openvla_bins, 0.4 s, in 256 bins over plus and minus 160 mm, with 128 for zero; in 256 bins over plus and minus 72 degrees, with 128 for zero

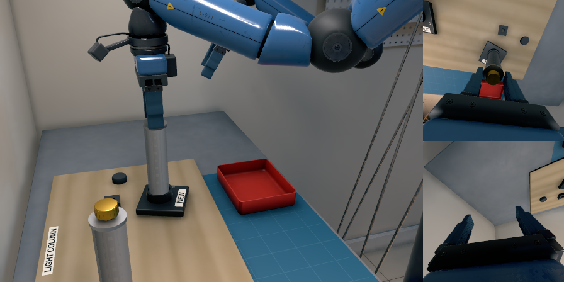R -11 -199 1071, -47 80 37, 1 43 -90, 94. L -109 -46 746, 1 90 43, -25 -41 88, 46. Base. Camera 484, 0 -90 -43

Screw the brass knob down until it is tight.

128 128 128 128 128 128 255 130 121 125 127 127 134 125 128 128 128
